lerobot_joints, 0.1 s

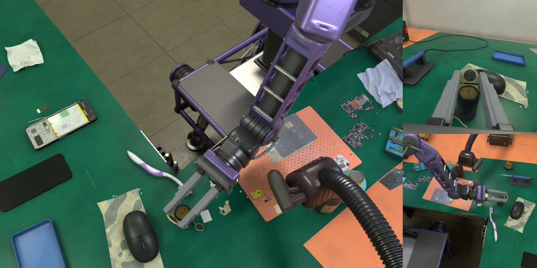R joints -52 58 -16 110 -144 61 4, 598 302 66, 97 14 -19, 14 -99 0, 30. Torso joints 47. Camera 695 508 738, -31 -41 -86, -79 62 -1
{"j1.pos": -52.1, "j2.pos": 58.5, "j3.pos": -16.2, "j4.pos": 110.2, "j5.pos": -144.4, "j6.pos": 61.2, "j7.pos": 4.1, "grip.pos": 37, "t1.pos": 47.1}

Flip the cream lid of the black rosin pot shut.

{"j1.pos": -53.0, "j2.pos": 62.1, "j3.pos": -16.3, "j4.pos": 109.0, "j5.pos": -142.3, "j6.pos": 67.6, "j7.pos": 5.4, "grip.pos": 0, "t1.pos": 46.7}
